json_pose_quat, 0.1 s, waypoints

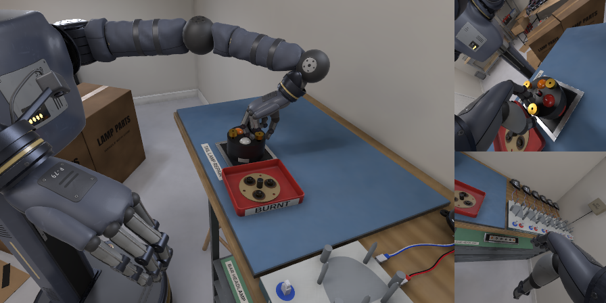R 430 -262 208, 0 0 -100, 100 0 0, 96, tips 15 -12 123, 21 106 124, 4 106 125, -13 107 122, -28 104 102. L 578 196 105, 0 0 -100, 99 12 0, 26, tips 9 -27 123, 24 -68 125, 7 -67 124, -10 -42 57, -22 -41 52. Base. Camera 595 -431 497, -14 79 -59, 98 18 1
{"right": {"position": [0.430, -0.262, 0.208], "rotation": [0.000, 0.707, 0.707, 0.000], "gripper": 0.096, "thumb": [0.015, -0.012, 0.123], "index": [0.021, 0.106, 0.124], "middle": [0.004, 0.106, 0.125], "ring": [-0.013, 0.107, 0.122], "little": [-0.028, 0.104, 0.102]}, "left": {"position": [0.578, 0.196, 0.105], "rotation": [0.003, 0.665, 0.747, 0.000], "gripper": 0.026, "thumb": [0.009, -0.027, 0.123], "index": [0.024, -0.068, 0.125], "middle": [0.007, -0.067, 0.124], "ring": [-0.010, -0.042, 0.057], "little": [-0.022, -0.041, 0.052]}, "base": [0.000, 0.000, 0.000]}

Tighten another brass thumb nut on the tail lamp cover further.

{"left": {"position": [0.578, 0.196, 0.111], "rotation": [0.003, 0.661, 0.750, 0.000], "gripper": 0.028, "thumb": [0.013, -0.025, 0.124], "index": [0.024, -0.069, 0.125], "middle": [0.007, -0.069, 0.125], "ring": [-0.010, -0.041, 0.064], "little": [-0.021, -0.040, 0.056]}}
